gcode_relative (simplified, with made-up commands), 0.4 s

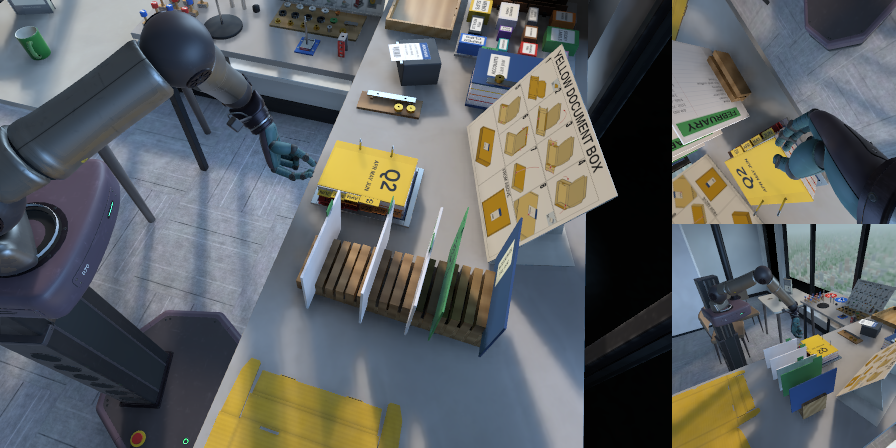R 480 330 91, 95 -17 -25, -30 -36 -88, 11, tips 15 34 124, 23 60 125, 6 60 125, -10 40 66, -22 39 59. Base. Camera 589 -329 882, -4 54 -84, 100 5 -2

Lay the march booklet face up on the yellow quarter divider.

G91 G1 X22.5 Y-9.6 Z75.7 A-2.6 B-3.2 C15.5 S9.9
M100 (thumb) 0.1 -2.1 0.5
M100 (index) 0.0 0.4 0.4
M100 (middle) -0.1 0.9 0.4
